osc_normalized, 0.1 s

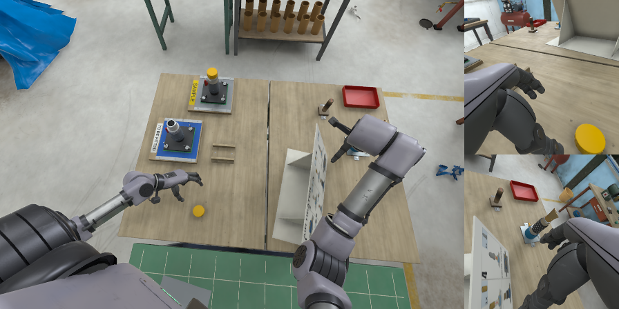R 621 -128 317, -13 -4 -99, 94 -33 -11, 96, tips 15 -12 123, 26 105 124, 5 106 125, -16 106 122, -40 102 103. L 245 265 85, -5 -48 -88, -98 19 -5, 82, tips 15 2 124, 25 -95 125, 5 -95 125, -11 -40 66, -27 -38 60. Base. Camera 206 32 924, 30 21 -93, 57 -82 0

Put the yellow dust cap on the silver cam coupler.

[0.000, 0.000, 0.000, 0.000, 0.000, 0.000, -1.00, 0.000, 0.000, 0.000, 0.000, 0.000, 0.000, 0.000, 0.000, 0.000, 0.000, 0.000, 0.000, 0.000, 0.000, 0.000, -0.044, -0.050, -0.031, -0.025, 0.004, 0.104, -0.70, 0.000, 0.000, 0.000, 0.000, 0.000, 0.000, 0.000, 0.000, 0.000, 0.000, 0.000, 0.000, 0.000, 0.000, 0.000, 0.000, 0.000, 0.000]
